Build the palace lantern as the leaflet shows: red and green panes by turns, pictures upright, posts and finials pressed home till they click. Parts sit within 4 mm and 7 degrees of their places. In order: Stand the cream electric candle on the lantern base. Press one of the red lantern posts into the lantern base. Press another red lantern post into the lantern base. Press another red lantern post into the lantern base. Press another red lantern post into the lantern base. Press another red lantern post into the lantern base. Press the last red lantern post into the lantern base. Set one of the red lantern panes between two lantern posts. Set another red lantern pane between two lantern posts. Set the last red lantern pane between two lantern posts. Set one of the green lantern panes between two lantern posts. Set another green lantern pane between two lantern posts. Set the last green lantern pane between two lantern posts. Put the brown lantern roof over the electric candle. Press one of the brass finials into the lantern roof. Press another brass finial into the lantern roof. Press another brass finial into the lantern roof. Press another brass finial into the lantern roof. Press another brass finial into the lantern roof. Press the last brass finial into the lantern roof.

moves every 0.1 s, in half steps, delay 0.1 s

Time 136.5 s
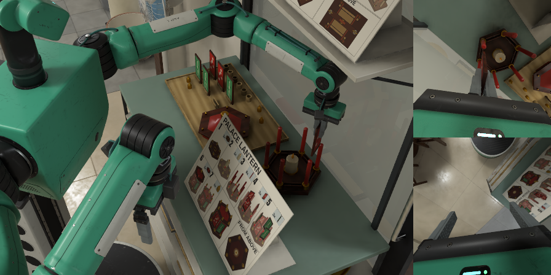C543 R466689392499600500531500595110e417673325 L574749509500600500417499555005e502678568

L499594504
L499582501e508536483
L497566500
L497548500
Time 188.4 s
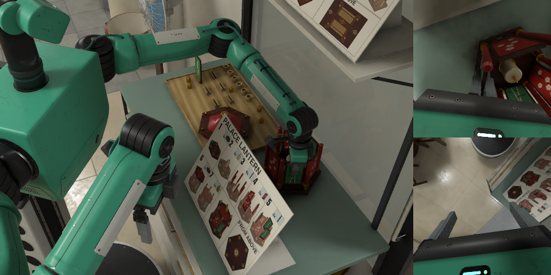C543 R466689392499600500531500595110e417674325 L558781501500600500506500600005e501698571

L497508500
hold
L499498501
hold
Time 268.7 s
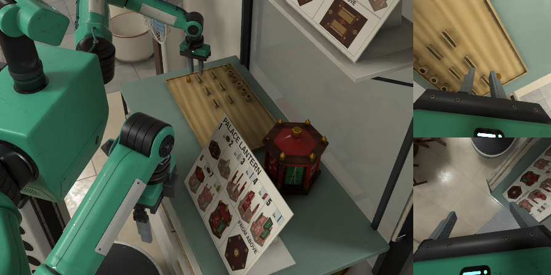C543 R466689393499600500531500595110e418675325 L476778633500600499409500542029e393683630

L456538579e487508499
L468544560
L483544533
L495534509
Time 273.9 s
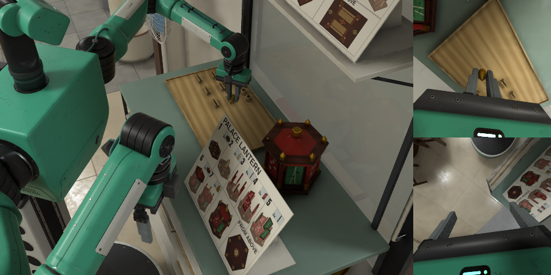C543 R466689392499600500531500595110e418675325 L513761568500600500409499542017e442691626

L543476404e596504456
L543480404e595498449
L546482404
L548486402
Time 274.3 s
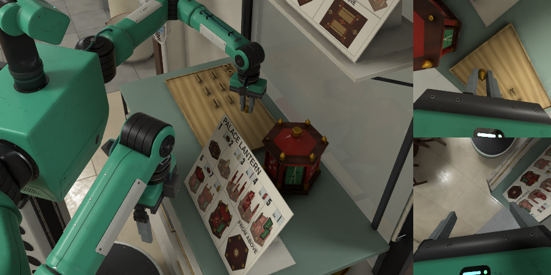C543 R466689392499600500531500595110e418675325 L523757547500600501409499542017e462692617

L546488404499500499500
L540494417
L533500430
L520510458
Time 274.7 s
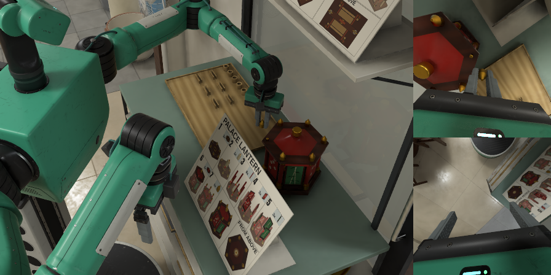C543 R466689392499600500531500595110e418675325 L534755527500600500409500542017e480693603

L508520483
L500514497
hold
L497498500
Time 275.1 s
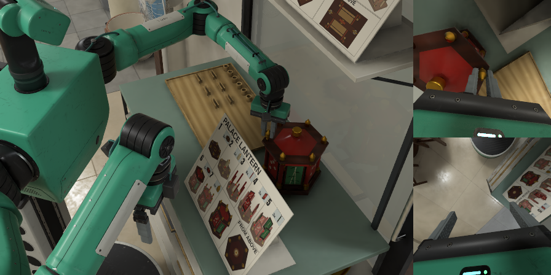C543 R466689392499600500531500595110e417675325 L537758521500600500409500542017e485695598

hold
hold
L497502500
L496506499
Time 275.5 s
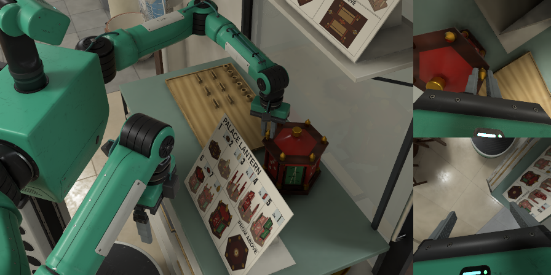C543 R466689392499600500531500595110e417675325 L537758521500600500409500542017e485695598

L496508499
L497506500
L499506499
L499508499
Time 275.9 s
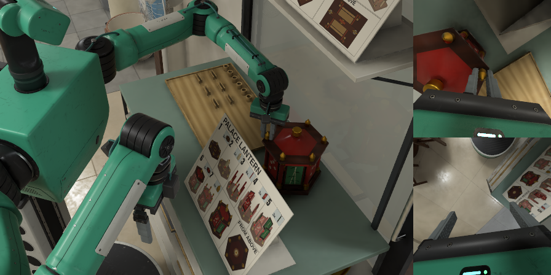C543 R466689392499600500531500595110e417675325 L537760521500600500409500542017e485695598

L497510500
L497510500
L497508500e504498496
L497508500e504496496
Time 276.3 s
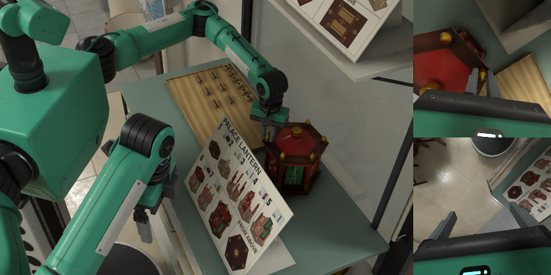C543 R466689392499600500531500595110e418675325 L537762521500600500409500542017e485696598

L497510500
L497514500
L497518500
L500500500500500500500
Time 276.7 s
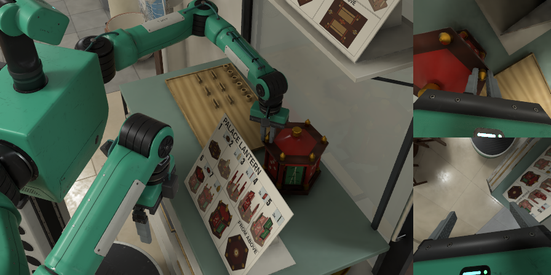C543 R465689392499600500531500595110e418675325 L537763521501600500409501542017e485695597

L499498501
hold
L497500500
hold
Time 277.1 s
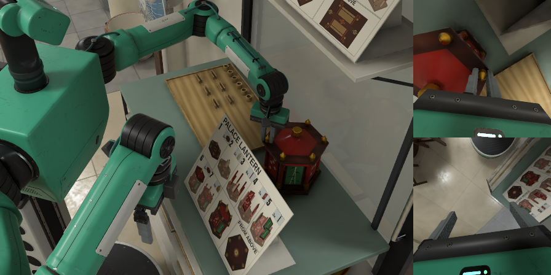C543 R466689392499600500531500595110e418675325 L537763521500600500409500542016e485696597

hold
L497500500500500500510
L497500500500500500509
hold
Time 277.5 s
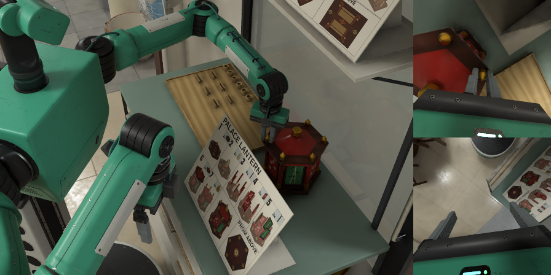C543 R466689392499600500531500595110e417675325 L537763521500600500409500542018e485696597

L497498500
L497496500
L497482500
L497462500
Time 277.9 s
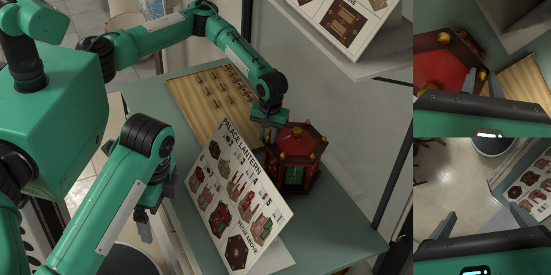C543 R466689392499600500531500595110e418675325 L537763521500600500409500542025e485696598

L493444507
L489434517
L482434540
L471448563
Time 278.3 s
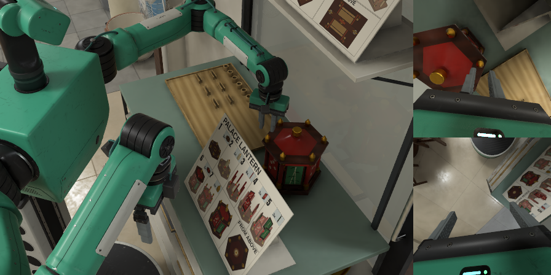C543 R466689392499600500531500595110e417675325 L536751524500600500409500542025e483693600

L467458579
L466470583
L470476576
L472476565
